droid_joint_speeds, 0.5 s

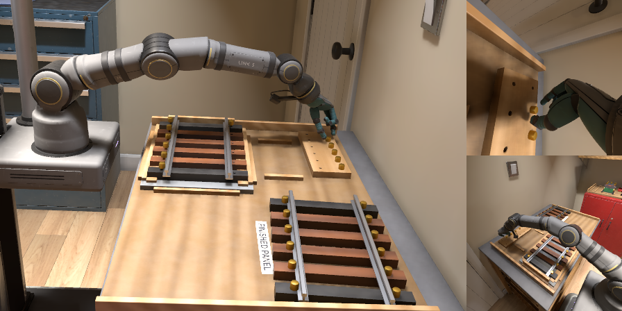R joints 8 64 29 40 -25 35 -43, 745 41 56, 31 -33 -89, 73 68 0, 16, tips 13 19 105, 13 59 105, 5 36 62. Torso joints 464. Base. Camera 421 -1274 578, 5 91 -41, 100 -3 6

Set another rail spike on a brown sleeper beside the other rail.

[0.01, 0.01, -0.01, 0.04, 0.00, -0.05, 0.01, 0.91, -0.002, 0.013, 0.000, 0.000, -0.014, 0.000, 0.000, 0.000, 0.000, 0.000, 0.000, 0.000, 0.000]
